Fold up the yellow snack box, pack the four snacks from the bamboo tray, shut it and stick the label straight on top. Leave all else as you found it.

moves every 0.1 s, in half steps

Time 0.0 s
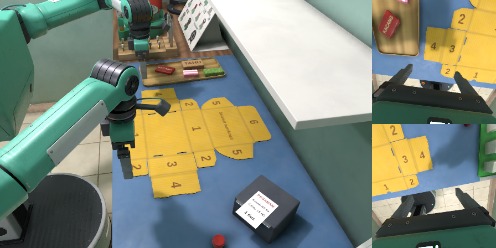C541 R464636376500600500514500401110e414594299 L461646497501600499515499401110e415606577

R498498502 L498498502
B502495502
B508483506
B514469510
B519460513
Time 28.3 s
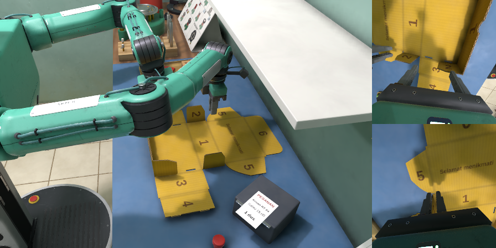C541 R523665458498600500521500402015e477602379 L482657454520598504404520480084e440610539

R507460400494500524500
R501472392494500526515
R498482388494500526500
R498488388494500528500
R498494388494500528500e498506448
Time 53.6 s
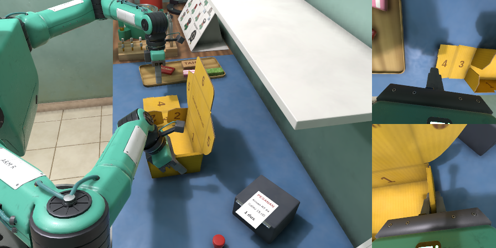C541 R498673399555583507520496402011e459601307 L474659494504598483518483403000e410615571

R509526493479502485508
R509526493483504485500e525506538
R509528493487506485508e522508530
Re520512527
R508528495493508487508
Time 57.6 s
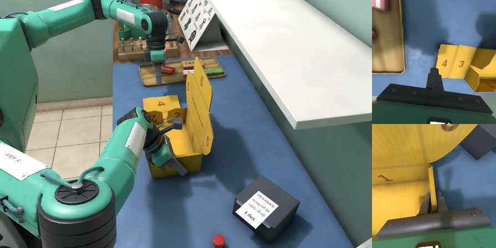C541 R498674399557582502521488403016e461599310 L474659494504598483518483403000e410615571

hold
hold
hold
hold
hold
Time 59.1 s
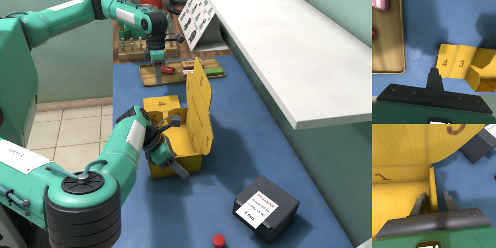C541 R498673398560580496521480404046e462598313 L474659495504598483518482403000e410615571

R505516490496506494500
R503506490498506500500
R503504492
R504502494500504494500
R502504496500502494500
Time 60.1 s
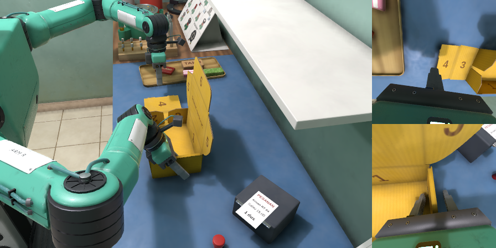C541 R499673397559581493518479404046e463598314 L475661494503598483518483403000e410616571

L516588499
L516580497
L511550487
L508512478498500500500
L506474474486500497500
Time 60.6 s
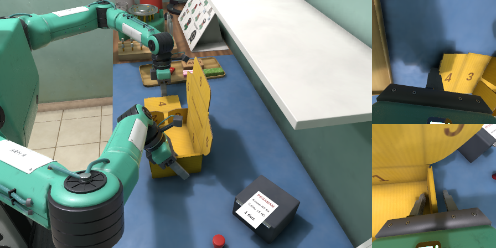C541 R499673397559581494518479404046e462598313 L479676492503598482518481403000e413623569

L504452476474500494500e485494511
L502438468468500494500
L505432458466500494514
L507442452466500494500
L507456452466500492537
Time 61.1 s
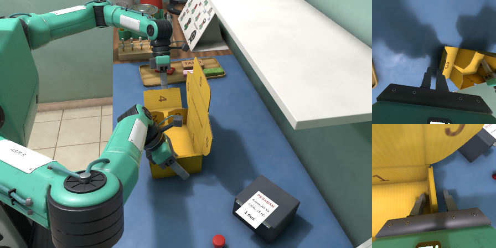C541 R499673397559581494518479404046e462598313 L481661483508589455516454413024e409623571

L507474450467496488500
L508488448469490482530
L508502448476486476500
L508506444480482473526
L510508439482480473500e496522498
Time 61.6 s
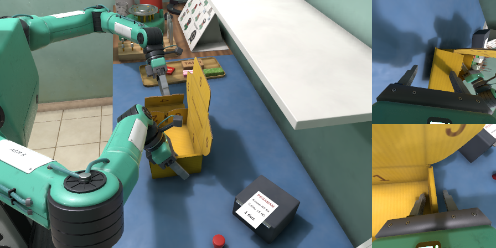C541 R499673397559581494518479404046e462598313 L483659469530572438513432428084e405630572

L511506433486480475500
L509502426503482480500
L509496426521484485483
L510496437535486488500
L509504455539490493486
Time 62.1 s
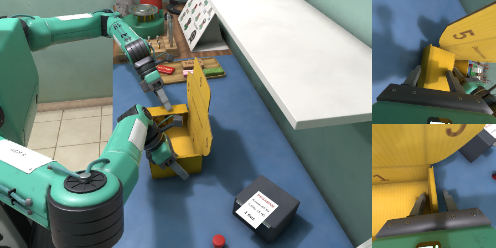C541 R499673397559581494518479404046e463598313 L486659452549573453514440422058e417630564

L506510474540494497500
L503514488540494497493
L500520496542496499500e552468449
L500524500542498501494e548468449
L502528502542498501500e546468445
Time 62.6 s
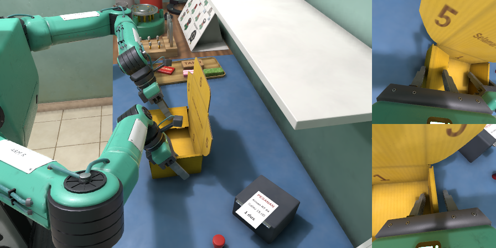C541 R499673397559581494518479404046e463598314 L486663450552583480517467407044e432622550

L502534504542498501493
L504534506542498503500
L504530506540500503500
L504518504526500500500
hold
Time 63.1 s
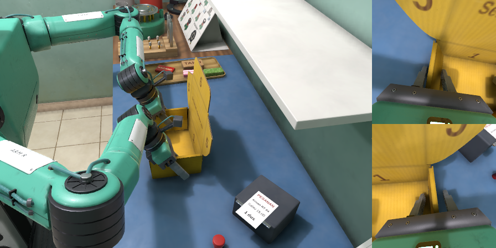C541 R499673397559581493518479404046e463598314 L488671451551585509518500402038e441618537

L498500504
L498498502500500502490
hold
L498498500500500500500
hold
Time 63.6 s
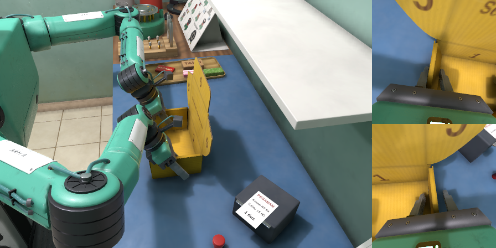C541 R499673397559581493518479404046e463598314 L488671451551586509518500402028e441618537

hold
hold
L497500510508500499503
L497502520516500499497
L497502520520500499500
L499504520520498501482
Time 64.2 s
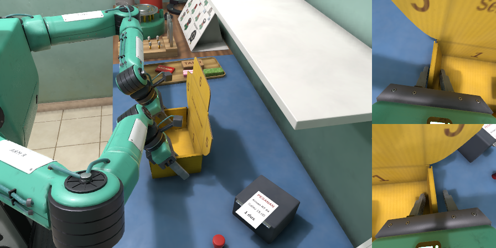C541 R499673397559581493518479404046e463598314 L487671452552584515517507402030e442616535

L501506516514498501500
hold
L501508512
hold
hold
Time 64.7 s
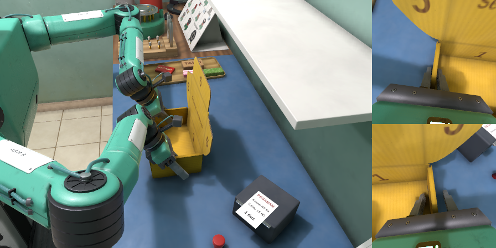C541 R498673397559581493518479404046e463598314 L487671454552584519517511402015e443616534

L502510506506498500500
L502516504506500498500e505498490
L504522504504500496510
L504526504504500494500
L506522502505500492500
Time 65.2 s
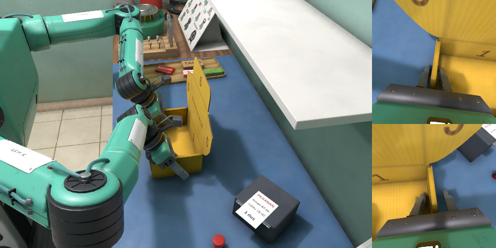C541 R498673397559581493518479404046e463598314 L487673454554582520517513402025e443616534

L504524502505500492500
L504528504
L504528502502500494490
hold
hold
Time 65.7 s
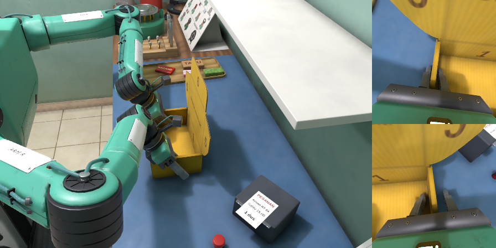C541 R498673397559581493518479404046e463598314 L488673454554582520517513402017e443616534

L506528504
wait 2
R500500498504500502500 L504518504504498494523
R498494500508502507494 L500508504502498500500
R496486502511502511500 L498492504500498506500
R494476506513500515500 L492470501495498510500
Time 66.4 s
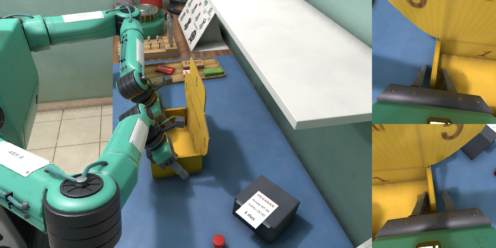C541 R498673397554584496518484403040e461598312 L487673454550584520517513402040e443616534

R490452505513500521500 L472434494496498506500
R488428503512500529500 L453410487498498502500
R488416505510500533500e485482487 L448408496498502504500e493446508
R485422513510500535540e490466499 L455424517495504510500
R473448540504500532540e514462535 L470454554490508521500
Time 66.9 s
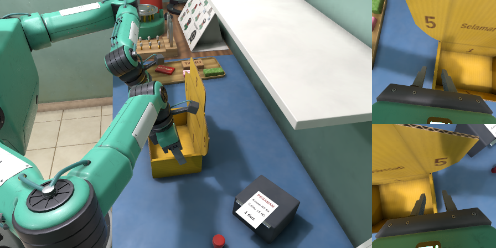C541 R495656398532595505520499402055e457591307 L478654454545588517516510402040e441606537

R459470569498502530540e535466567 L480480581488512531500
R448490589494502530524e550480590 L487494599486514535500
R446498590492502528500e550488594 L489498599488514535526
R444512582494502526500e544498591 L491500600490516529500
R445528568494502522500 L495504600492516524500
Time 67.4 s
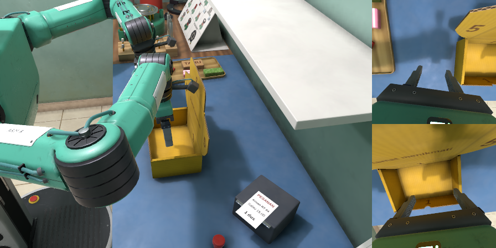C541 R484653419507600501518500402100e467585327 L474652477520598503501502400066e425608559

R451558539497500514500 L501510606495518514500
R461576511 L503516608498520506500
R468558494 L504518611500522500500
R472524492 L504516611502522500500
R468504494500502500500 L504518611502520500500e431508541
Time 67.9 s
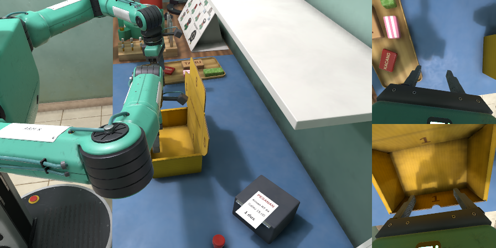C541 R474666423501600500518500402100e471591333 L476655506514599497483500401066e405613574

R460500493 L504518611500520500500e433506535
R447498490 L505518609500522500500e442506528
R441492488500500500460e495486492 L504518611500522500500
R470464494 L504518611502520498500
R508432497500502500460 L505516603502520498500
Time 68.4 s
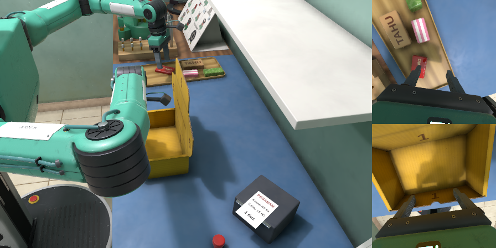C541 R463665421501600499518499402100e469588332 L477660532513599495467499406066e389614582

R525422480504502500500 L503510566
R523432452506500502500 L500502522500504500500
R521456423508500503500
R520478407510500501460e447516398
R519490401510500501460e437524391
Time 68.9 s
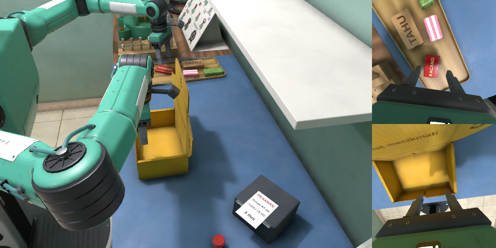C541 R469650408500600505517505402048e460587314 L478662543513599494460500408066e385615583

R519490401510500503460e433530399
R519492401510500503474e428532407
R521492403510500501500
R521492401508500501500
R518490407508500503500
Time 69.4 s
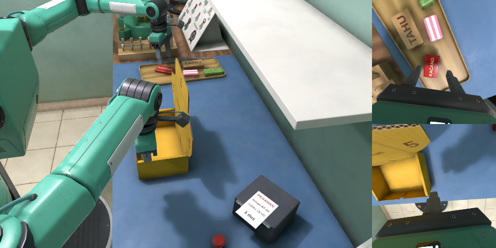C541 R474648386498599514517514402000e440595289 L478662543513599494460500408066e385615583

R510494441
R504498478502500500500
hold
hold
hold
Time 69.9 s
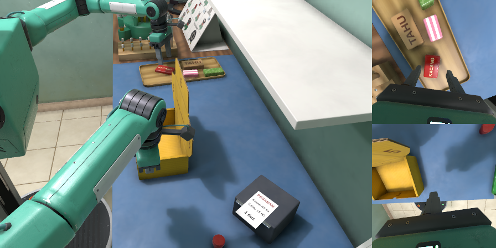C541 R476647376497598517517517403000e435598284 L478662543513599494460500408066e385615583

hold
R496498498
L500498498
hold
R498498500
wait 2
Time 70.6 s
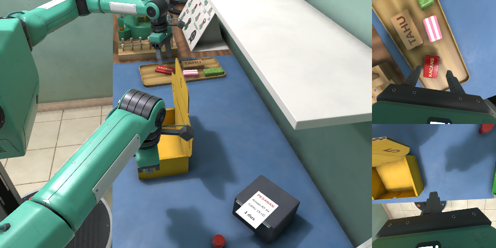C541 R476647375497599517517517403000e434598284 L478662543513599494460500408066e386615583

L498534506500492500500
L497566512500484500500
L497572510
L498550504500496500500
L498526498
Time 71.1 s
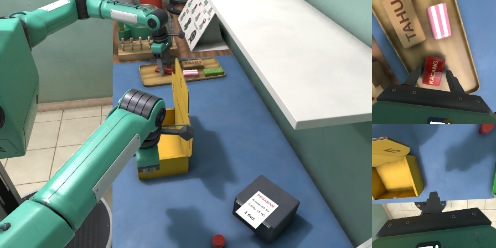C541 R476647375497599517517517403000e434598284 L478675545513599495467500406066e385619583

L498506498
hold
L498498500500500500497
L498498500500500500496
hold
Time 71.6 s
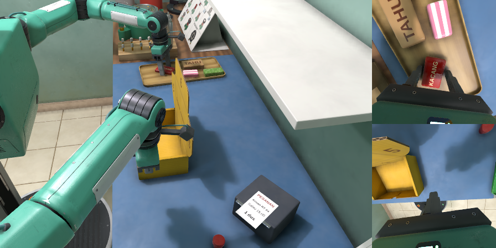C541 R476647375497599517517517403000e434598284 L478676545513599495467500406062e385620583

L498498500500500500497
hold
L498498500500500500497
hold
L498498500500500500497
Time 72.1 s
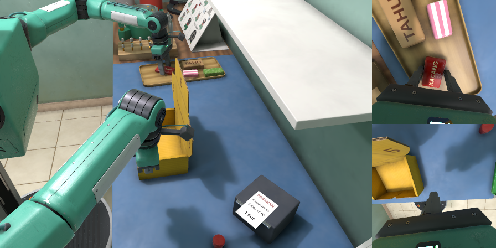C541 R476647375497599517517517403000e434598284 L478676545513599495467500406056e385620583

hold
L498498500500500500497
hold
L498498498500500500497
hold
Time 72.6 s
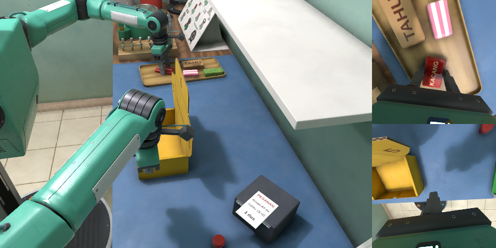C541 R476647375497599517517517403000e434598284 L478676545513599495467500406050e385620583

hold
L498490500
L500454500
L500422500e504474500
L500434500e504474500
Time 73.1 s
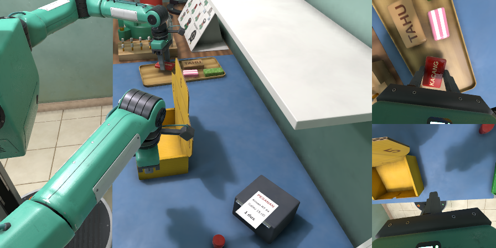C541 R476647375497599517517517403000e434598284 L478668545513599495467500406050e385617583

hold
hold
hold
L498498498
hold
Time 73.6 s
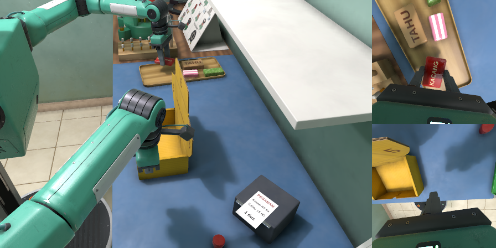C541 R476647375497599517517517403000e434598284 L478664545513599495467500406050e385616583

L492494475500496498500
L484486435500488498500
L477480402502484500500
L476476390502482500500
L474478390500482500500
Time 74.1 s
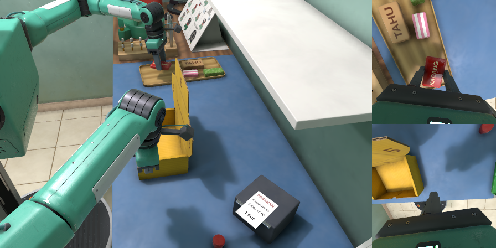C541 R476647375497599517517517403000e434598284 L475662530513599497475500403050e390615582

R498498500 L473478392500482500500e554488478
L473478392500482500500
L476476390500482500500
L475478392498482500500
L475478392498482500500
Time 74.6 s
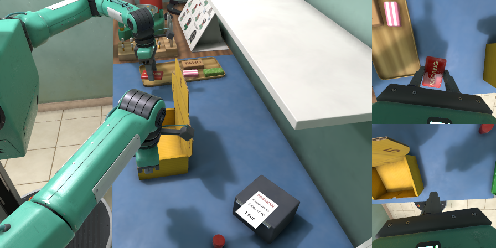C541 R476647375497599517517517403000e434599284 L468656499514599500493501400050e406613574

L482482390500482500500e580482445
L490484389500484500500
L502490388500488500500
L514494389498490500500
L522496389498492498500
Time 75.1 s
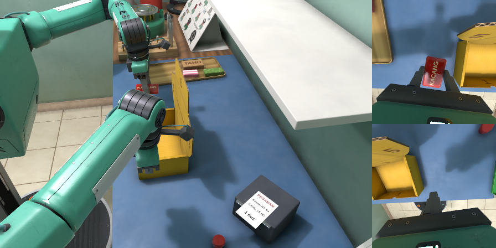C541 R476647375497599517517517403000e434598284 L466653473514599501505501400050e427609556

L526498392500494498500
L525500394500494500500e567490402
L526498392500492500500
L526498392498492498500
L526498392498494498500
